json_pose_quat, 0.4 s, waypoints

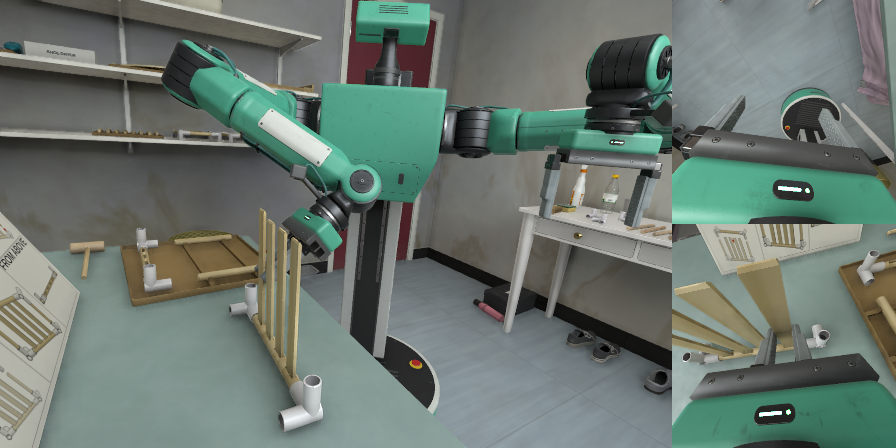R 605 -124 104, 48 -61 -64, -79 -62 0, 23. L 523 356 236, 0 0 -100, 0 -100 0, 110. Base. Camera 1106 67 327, -96 -16 -25, -18 98 7
{"right": {"position": [0.605, -0.124, 0.104], "rotation": [0.185, 0.813, -0.396, 0.383], "gripper": 0.023}, "left": {"position": [0.523, 0.356, 0.236], "rotation": [0.001, 1.000, 0.000, -0.001], "gripper": 0.110}, "base": [0.000, 0.000, 0.000]}

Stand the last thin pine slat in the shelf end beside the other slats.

{"right": {"position": [0.605, -0.124, 0.089], "rotation": [0.181, 0.817, -0.399, 0.375], "gripper": 0.012}, "left": {"rotation": [0.001, 1.000, 0.000, 0.000]}}
